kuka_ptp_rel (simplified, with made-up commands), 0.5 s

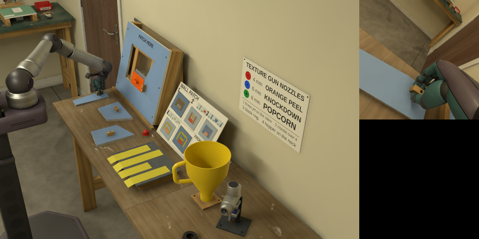R joints -49 82 -42 63 -82 -63 65, 550 388 29, 0 0 -100, -6 100 0, 11, tips 15 30 125, 21 56 126, 4 56 125, -12 54 123, -28 53 110. Torso joints 836. Base. Camera -215 -1934 1334, 42 74 -53, 87 -49 1

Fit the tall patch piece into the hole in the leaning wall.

PTP_REL {A1 -0.90, A2 -2.99, A3 -0.91, A4 2.12, A5 -1.31, A6 -1.19, A7 0.93}
GRIP(0.0)
SET_thumb({thumb_x 2.0, thumb_y 13.5, thumb_z -5.4})
SET_index({index_x -0.1, index_y -7.0, index_z -1.5})
SET_middle({middle_x 1.0, middle_y -3.7, middle_z -1.0})
SET_ring({ring_x 0.2, ring_y 0.7, ring_z -1.7})
